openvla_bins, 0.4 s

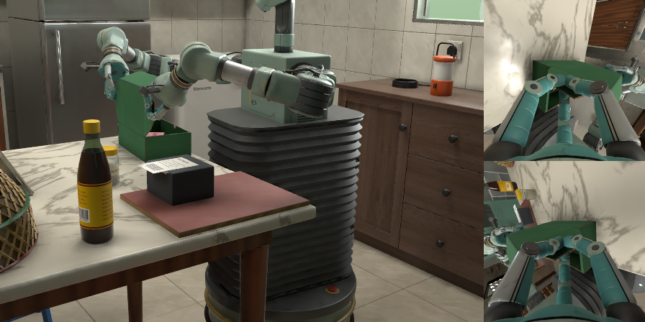R -392 -206 1792, 17 83 -54, 32 47 82, 0, tips 0 -7 146, 7 2 146, -8 5 146. L -240 -131 1540, -57 46 68, -73 -67 -15, 0, tips 0 8 146, 7 -2 146, -8 -5 146. Base. Camera 453, 2 -96 -27

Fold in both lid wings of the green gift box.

136 128 129 125 182 144 0 128 130 127 126 127 126 129 127 127 133 127 134 131 75 113 14 128 127 127 127 126 128 127 128 129 128 128 128
